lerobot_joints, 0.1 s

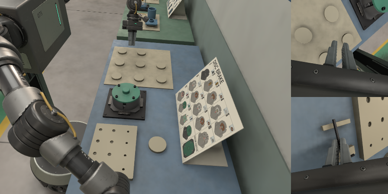R joints 86 48 -138 41 -66 66 78, 469 -548 28, -19 53 -83, -5 84 54, 5. L joints 104 54 -104 123 -59 13 119, 452 228 186, 2 -44 -90, -69 -66 31, 12. Torso joints 786. Base. Camera 583 -791 769, -2 72 -70, 99 9 6
{"right_j1.pos": 85.9, "right_j2.pos": 48.2, "right_j3.pos": -137.6, "right_j4.pos": 41.3, "right_j5.pos": -66.0, "right_j6.pos": 65.7, "right_j7.pos": 77.8, "right_grip.pos": 5, "left_j1.pos": 103.7, "left_j2.pos": 54.0, "left_j3.pos": -103.6, "left_j4.pos": 122.9, "left_j5.pos": -58.5, "left_j6.pos": 13.1, "left_j7.pos": 119.2, "left_grip.pos": 11, "t1.pos": 786.1, "forward.pos": 0.0, "left.pos": 0.0, "turn_left.pos": 0.0}

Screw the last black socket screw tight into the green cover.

{"right_j1.pos": 84.3, "right_j2.pos": 48.0, "right_j3.pos": -136.6, "right_j4.pos": 40.5, "right_j5.pos": -64.9, "right_j6.pos": 65.3, "right_j7.pos": 78.2, "right_grip.pos": 0, "left_j1.pos": 103.7, "left_j2.pos": 54.0, "left_j3.pos": -103.6, "left_j4.pos": 122.9, "left_j5.pos": -58.5, "left_j6.pos": 13.1, "left_j7.pos": 119.1, "left_grip.pos": 11, "t1.pos": 786.3, "forward.pos": 0.0, "left.pos": 0.0, "turn_left.pos": 0.0}
